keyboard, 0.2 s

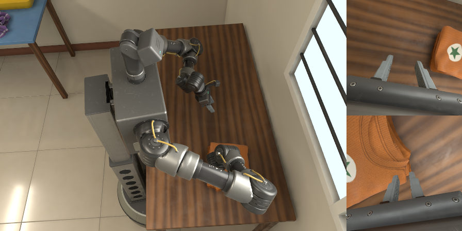R 131 1339 468, 0 100 0, -34 0 -94, 23. L 150 1240 832, 44 89 -8, -4 -7 -100, 50. Base. Camera 1427, -4 85 53, 100 4 0

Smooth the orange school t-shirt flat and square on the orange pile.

R> f9 e2
